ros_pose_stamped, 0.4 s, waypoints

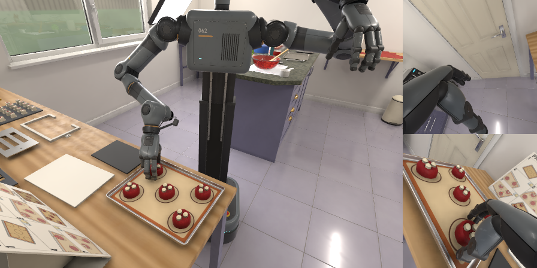R 488 -195 22, 0 1 -100, 100 6 0, 71, tips 17 3 124, 28 91 125, 6 90 125, -13 40 66. L 440 358 445, 0 -2 -100, -97 -24 0, 96, tips 17 13 122, 29 -106 123, 6 -107 125, -18 -107 121. Base. Camera 1081 56 572, -84 -11 -53, -14 99 2
right_pose: {position: {x: 0.4879, y: -0.1951, z: 0.0225}, orientation: {x: -0.687, y: -0.727, z: -0.004, w: 0.004}}
right_gripper: {position: 0.0707}
right_thumb: {thumb_x: 0.0166, thumb_y: 0.0032, thumb_z: 0.1237}
right_index: {index_x: 0.0276, index_y: 0.0905, index_z: 0.1250}
right_middle: {middle_x: 0.0056, middle_y: 0.0902, middle_z: 0.1246}
right_ring: {ring_x: -0.0131, ring_y: 0.0401, ring_z: 0.0657}
left_pose: {position: {x: 0.4399, y: 0.3577, z: 0.4452}, orientation: {x: 0.788, y: -0.615, z: 0.004, w: 0.006}}
left_gripper: {position: 0.0960}
left_thumb: {thumb_x: 0.0169, thumb_y: 0.0127, thumb_z: 0.1220}
left_index: {index_x: 0.0291, index_y: -0.1060, index_z: 0.1235}
left_middle: {middle_x: 0.0056, middle_y: -0.1069, middle_z: 0.1246}
left_ring: {ring_x: -0.0180, ring_y: -0.1070, ring_z: 0.1210}
base: {forward: 0.0000, left: 0.0000, turn_left: 0.000}

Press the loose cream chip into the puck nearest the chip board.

right_pose: {position: {x: 0.4879, y: -0.1950, z: 0.0253}, orientation: {x: -0.687, y: -0.727, z: -0.004, w: 0.004}}
right_gripper: {position: 0.0739}
right_thumb: {thumb_x: 0.0167, thumb_y: 0.0021, thumb_z: 0.1236}
right_index: {index_x: 0.0278, index_y: 0.0923, index_z: 0.1248}
right_middle: {middle_x: 0.0056, middle_y: 0.0921, middle_z: 0.1246}
right_ring: {ring_x: -0.0131, ring_y: 0.0401, ring_z: 0.0659}
left_pose: {position: {x: 0.4398, y: 0.3576, z: 0.4452}, orientation: {x: 0.788, y: -0.615, z: 0.004, w: 0.006}}
